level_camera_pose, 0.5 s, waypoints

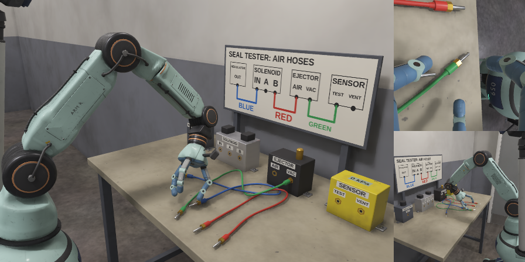R -37 481 853, -23 74 -63, -94 -34 -6, 76, tips 0 -46 147, 40 23 147, -40 23 146. Base. Camera 1388, 0 32 95, 100 0 0
R491620463477574437406466494076t500500500i500500500m500500500 B500500500

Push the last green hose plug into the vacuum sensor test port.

R489624460477578442405469495039t500519486i482489485m518490486
